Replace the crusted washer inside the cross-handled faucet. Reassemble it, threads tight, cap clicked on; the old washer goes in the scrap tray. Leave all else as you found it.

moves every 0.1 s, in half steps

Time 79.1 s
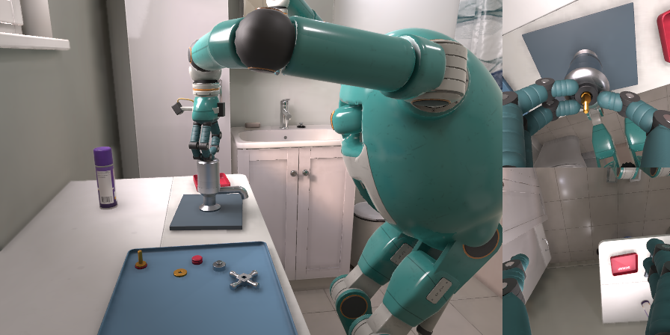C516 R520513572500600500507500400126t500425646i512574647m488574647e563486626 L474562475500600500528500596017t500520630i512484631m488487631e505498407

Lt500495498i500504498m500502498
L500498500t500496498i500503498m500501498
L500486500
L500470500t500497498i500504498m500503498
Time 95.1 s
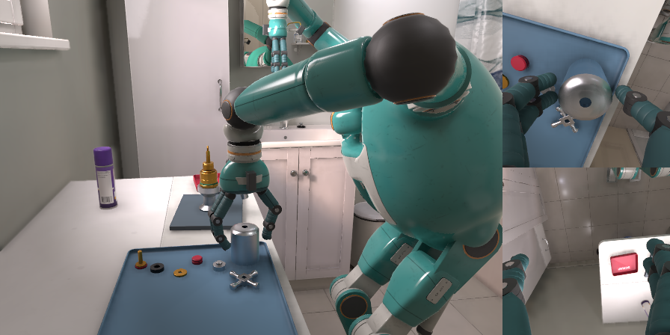C516 R520513572500600500507500400126t500425646i512574647m488574647e562486626 L497583417500600500595500532065t500542645i512460646m488459647e543504361

L500488500
L500474500
L500458500500502500500
L500448500500506500500t500496500i500504500m500504500
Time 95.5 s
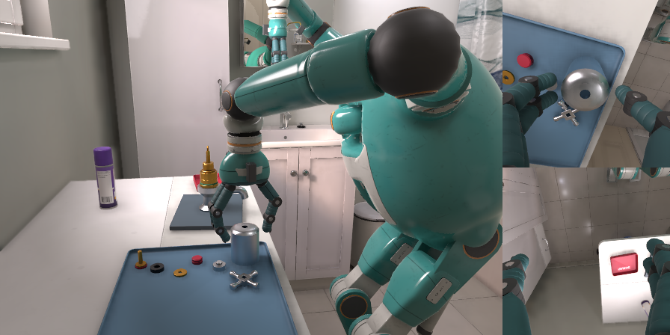C516 R520513572500600500507500400126t500425646i512574647m488574647e562486626 L497578417500600500595500532065t500542645i512460646m488459647e544502361

L497444508500518500500t500495500i500505500m500505500
L495446518500530500500t500495500i500505500m500505500
L487446533500536500500t500498500i500501500m500501500
L481446547500536500500t500493499i500506499m500506499
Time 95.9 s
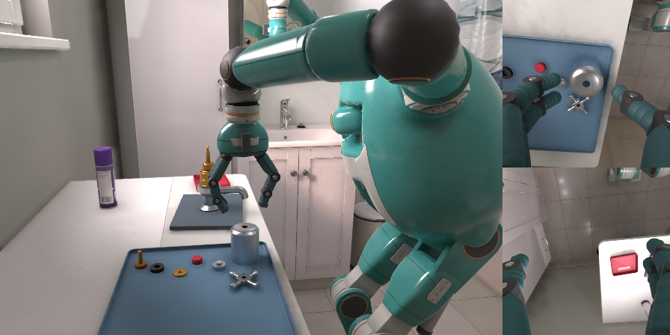C516 R520513572500600500507500400126t500425646i512574647m488574647e562486626 L495565421500600500599500513056t500537646i512464647m488464647e542499363

L477448558500534500500t500497500i500503500m500503500e449486533
L476454565500534500500t500490498i500508499m500508499e443482541
L474460570499536501500t500502500i500499500m500499500
L471464572500536500500
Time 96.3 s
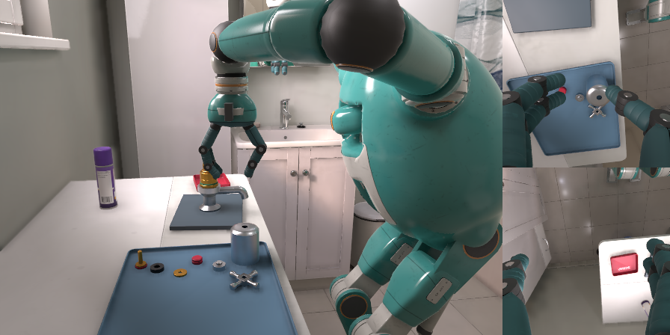C516 R520513572500600500507500400126t500425646i512574647m488574647e562486626 L490555435500600500599500486044t500530644i512470646m488469646e530496372

L470468574500534500500t500505501
L471472575500534500500i500498501
L471474578500536500500
L471478578500536500500
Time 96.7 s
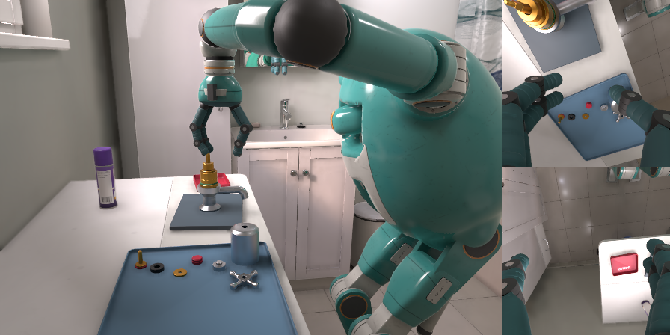C516 R520513572500600500507500400126t500425646i512574647m488574647e562486626 L483548452500600500592500460052t500535645i512466647m488466646e517495386

L471484575501534501500e458492567
L471486572501534501500
L476492563500536500500
L479498554500536503500
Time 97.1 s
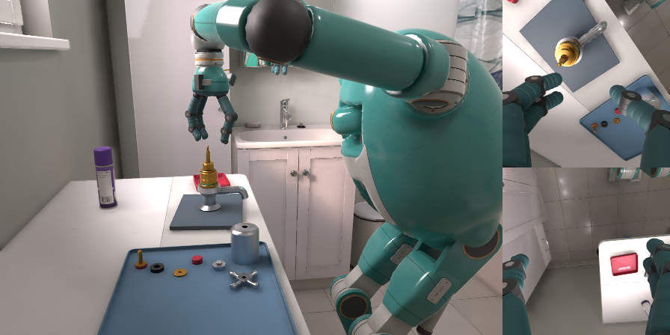C516 R520513572500600500507500400126t500425646i512574647m488574647e562486626 L477545467501600500577499436052t500535645i512466647m488466646e509494400

L484504542501534501500
L489508532500534500500
L492510518500534500500
L495510510501532501500
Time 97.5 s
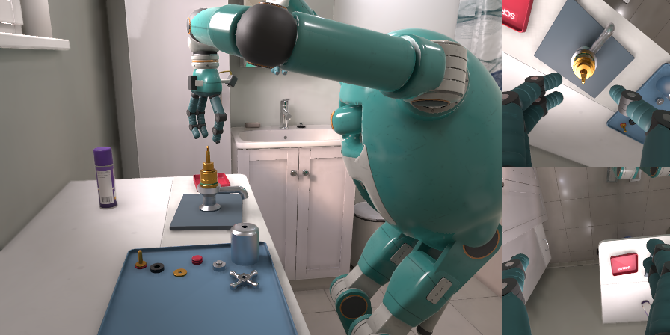C516 R520513572500600500507500400126t500425646i512574647m488574647e562486626 L474547475500600500558500418052t500535645i512466647m488466646e506496407

L498506504501520501500
L500502500500508500500
hold
hold
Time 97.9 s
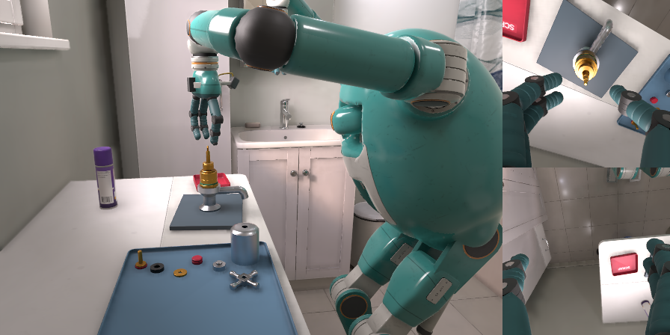C516 R520513572500600500507500400126t500425646i512574647m488574647e562486626 L474548475500600500550500413052t500535645i512466647m488466646e505497408

L500512500
L500528500
L500544500
L500556500
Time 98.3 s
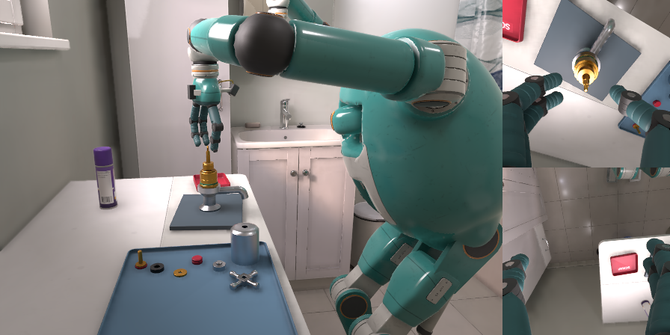C516 R520513572500600500507500400126t500425646i512574647m488574647e562486626 L474553475500600500550500413052t500535645i512466647m488466646e505500407

L500564500500498500500
L500560500e497524500
L500548500
L500534500t500496500i500505500m500504500
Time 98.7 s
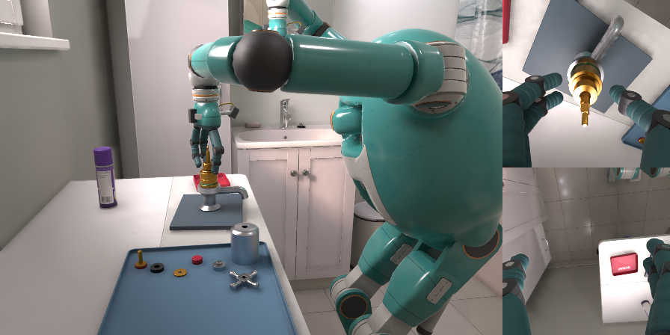C516 R520513572500600500507500400126t500425646i512574647m488574647e562486626 L474566475500600500551500414052t500535645i512466647m488466646e504505407

L500524500t500495500m500505500
L500514500t500495500i500505500
L500506500t500495500i500506500m500505500
L500502500t500495500i500506500m500505500
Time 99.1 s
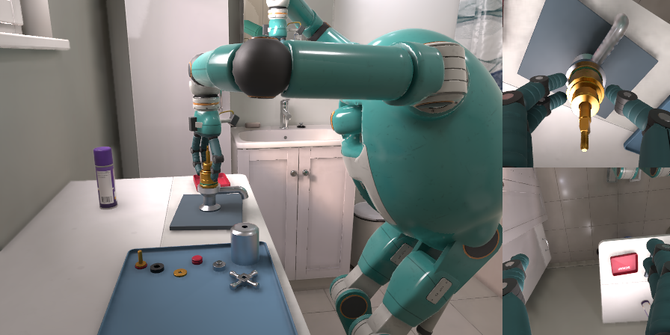C516 R520513572500600500507500400126t500425646i512574647m488574647e562486626 L474569475500600500551500414042t500530645i512471647m488471646e504507407

Lt500495500i500506500
Lt500495500i500506500m500504500
Lt500501500i500501499m500501500
Lt500488496i500510497m500508498
Lt500476491i500519494m500517495
Lt500468485i500526490m500524491
L500500500500494500500
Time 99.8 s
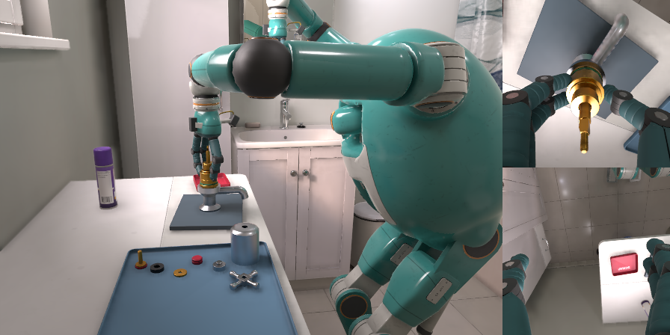C516 R520513572500600500507500400126t500425646i512574647m488574647e562486626 L474570475500600500551500414032t500525645i512476647m488476646e504508407

L500498500500454500500i500526490m500524491
L501498501500412500500t500469486
L500498503500394500500
L500498500500390500500
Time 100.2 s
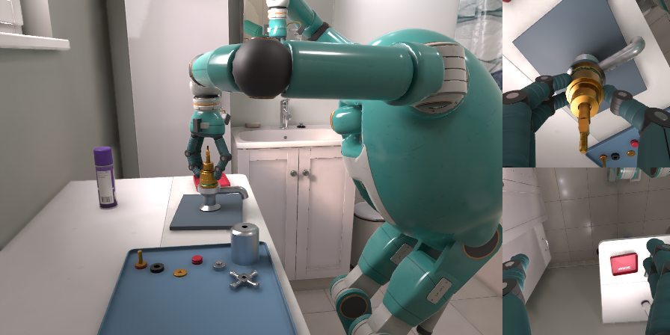C516 R520513572500600500507500400126t500425646i512574647m488574647e562486626 L474570475500600500588500452032t500525645i512476646m488476646e504508407

L500498500500388500500
L500498500500388500500e500490503
L500498500501390499500
L500498500501390499500
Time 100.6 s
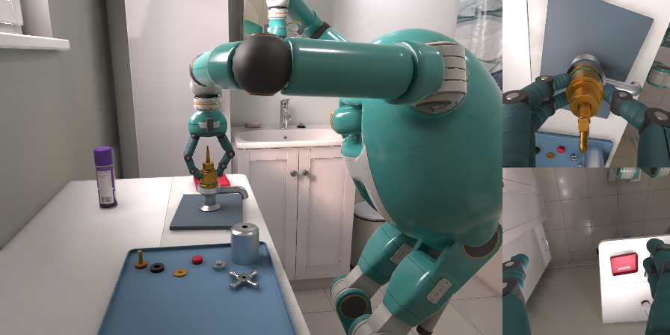C516 R520513572500600500507500400126t500425646i512574647m488574647e563486626 L474570475499600500594501534032t500525645i512476646m488476646e504506407

L500498500500388497500
L500498500499390499500
L500498500500388500500
L501498499501390499500e501490499
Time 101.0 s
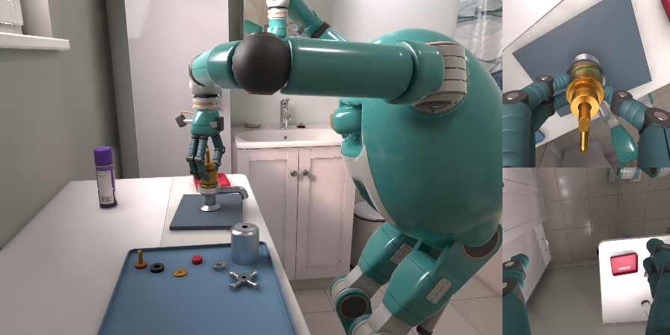C516 R520513572500600500507500400126t500425646i512574647m488574647e563486626 L474570476499600500537501593032t500525645i512476646m488476646e504506407

L501498499501390499500
L503498500500388500500
L503498500500390500500
L503498500501390499500
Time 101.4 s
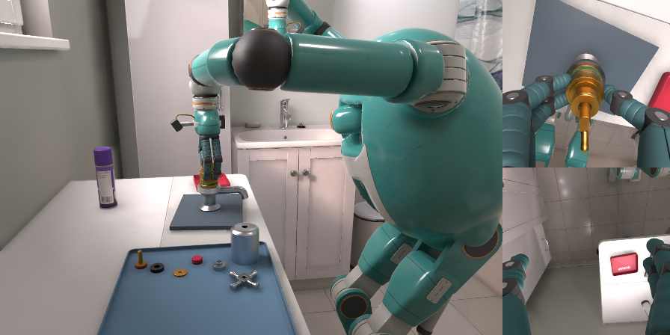C516 R520513572500600500507500400126t500425646i512574647m488574647e563486626 L474569475499600500457500590032t500525645i512476646m488476646e504504408

L503498500501388499500
L503498500501388499500e501488499
L503498500500390500500
L503498500500390500500
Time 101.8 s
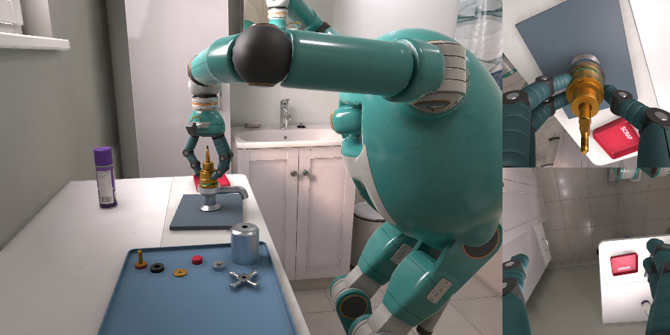C516 R520513572500600500507500400126t500425646i512574647m488574647e563486626 L474569475500600500404500528032t500525645i512476646m488476646e504503408

L503498500501390499500
L503498503503390500500
L503498503500388500500
L503498503500390500500
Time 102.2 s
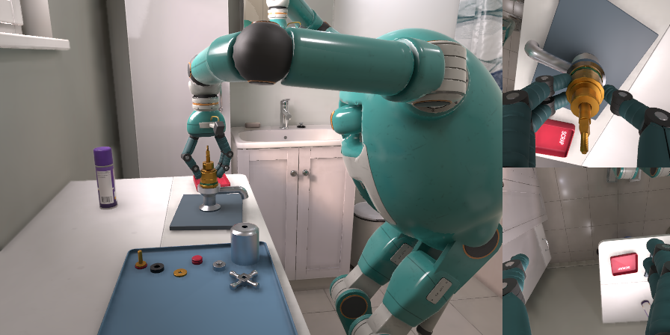C516 R520513572500600500507500400126t500425646i512574647m488574647e563486626 L474569475500600500410500456032t500525645i512476646m488476646e505502408

L503498503500390500500e501486501
L501498501500390500500t500476491i500520493m500518494
L501498501500400500500t500492498i500507499m500506499
L501498501500414500500t500501500i500499500m500499500
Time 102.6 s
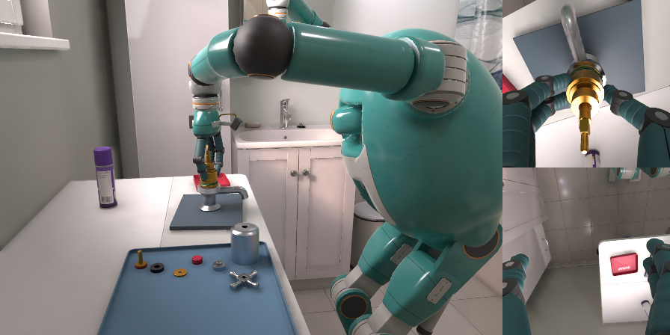C516 R520513572500600500507500400126t500425646i512574647m488574647e562486626 L474569475500600500479500402033t500526645i512476647m488476646e505500408

L501500501500442500500t500502500i500498500m500498500
L501500501500474500500t500502500i500497500m500497500
L500500500500532500500t500503500i500496500m500496500
L500500500500584500500t500505500i500494500m500496500
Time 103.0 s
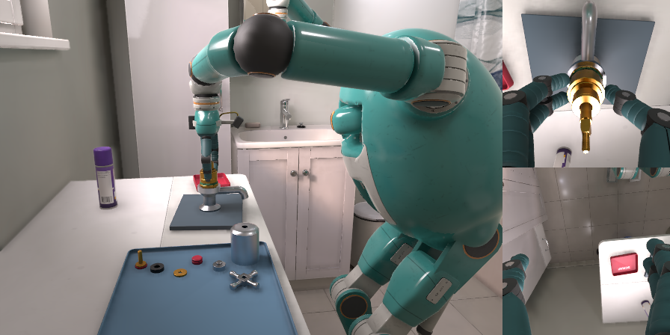C516 R520513572500600500507500400126t500425646i512574647m488574647e562486626 L474569475500600500494500400039t500529645i512473647m488472646e505500408

L499500501500606500500m500496500
L499500501500610500500t500502500
L500500500501610501500e500504497
L500500500501610501500
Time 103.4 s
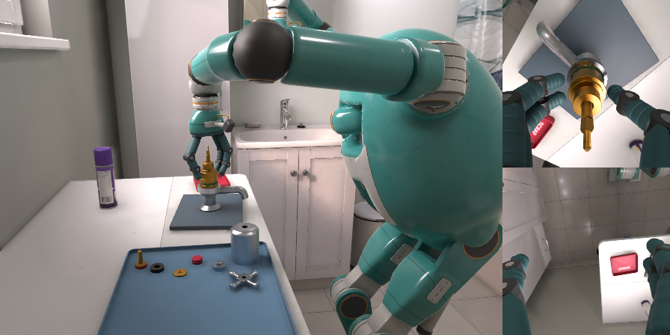C516 R520513572500600500507500400126t500425646i512574647m488574647e562486626 L474569475500600500423500436047t500533645i512469647m488469646e505502408

L500500500499610501500
L500500500499612501500
L500500500500612500500
L500500500500610500500e500502500
